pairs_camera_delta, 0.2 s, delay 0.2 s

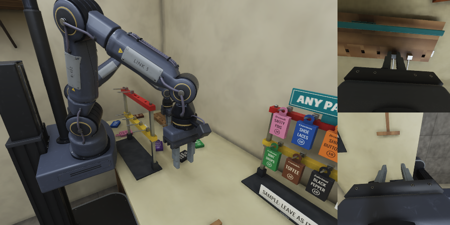R 45 145 528, 2 92 38, -85 22 -48, 40. L -2 74 1186, 4 92 40, 48 33 -81, 13. Base. Camera 559, -2 -92 -38

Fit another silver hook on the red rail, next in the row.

R: position x=+0 y=+0 z=+0 | L: position x=-2 y=-34 z=-17 rotation rx=+0.0 ry=-0.3 rz=-0.1 grip=-13 | base forward=+0 left=+0 turn_left=+0.0
